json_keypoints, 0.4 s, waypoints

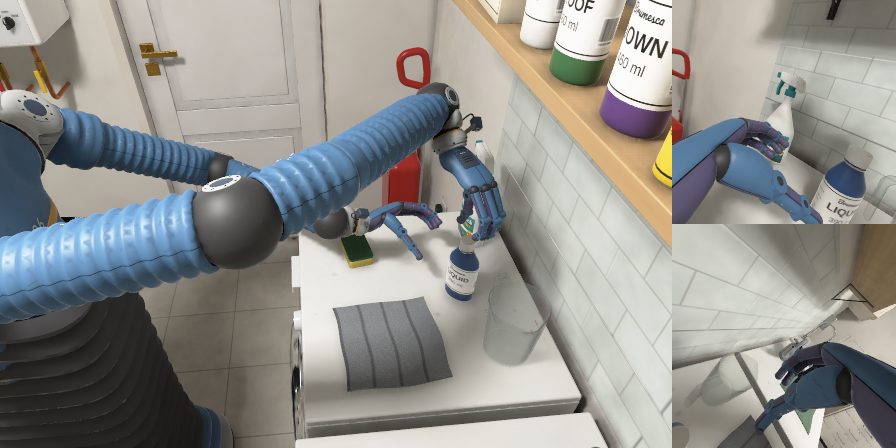R 928 -35 286, 6 -19 -98, 37 -91 20, 57, tips 15 5 144, 23 77 142, 6 77 142, -10 78 137. L 888 120 116, 79 -47 -40, -57 -80 -18, 93, tips 15 13 143, 23 -95 142, 6 -94 142, -10 -96 137. Camera 628 -722 899, 4 76 -65, 100 -8 -3
{"right": {"points": [921.3, -11.9, 403.5, 914.3, 0.0, 278.3, 942.6, -69.5, 293.6], "thumb": [15.1, 5.3, 143.8], "index": [22.9, 76.9, 142.0], "middle": [6.2, 76.9, 141.8], "ring": [-10.4, 78.1, 137.4]}, "left": {"points": [793.4, 175.7, 164.5, 855.8, 74.2, 106.2, 919.9, 164.9, 126.5], "thumb": [14.6, 13.5, 142.7], "index": [22.9, -94.5, 142.1], "middle": [5.9, -94.2, 142.0], "ring": [-10.3, -95.5, 137.4]}}

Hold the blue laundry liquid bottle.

{"right": {"points": [938.7, 2.4, 397.5, 934.3, 13.9, 272.1, 958.8, -57.1, 288.3], "thumb": [15.1, 5.1, 143.7], "index": [22.9, 77.0, 141.8], "middle": [6.2, 77.0, 141.6], "ring": [-10.5, 78.8, 137.4]}, "left": {"points": [815.2, 139.4, 114.7, 888.1, 38.4, 69.2, 944.6, 134.8, 85.8], "thumb": [14.5, 13.9, 142.2], "index": [22.9, -94.1, 142.1], "middle": [5.9, -94.3, 142.1], "ring": [-10.4, -95.7, 137.4]}}
